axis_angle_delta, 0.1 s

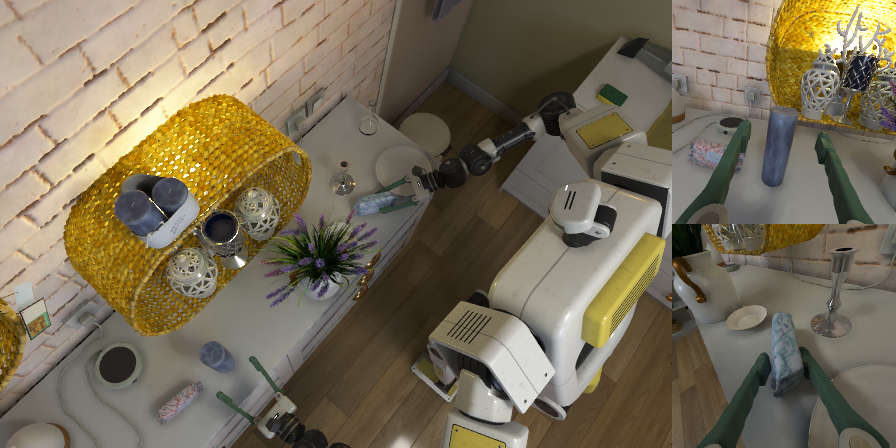R 586 -14 836, 47 75 -47, 85 -53 1, 42. L 472 689 982, 100 6 -5, 6 -100 1, 100. Camera 253 629 2285, 25 -30 -92, -71 -70 4

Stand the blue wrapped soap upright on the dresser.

right position: -0.3 0.1 0.2; rotation: 0.00 0.01 -1.00 2.1; gripper: 3.0
left position: -0.3 0.1 0.0; rotation: -0.06 -0.97 -0.22 0.2
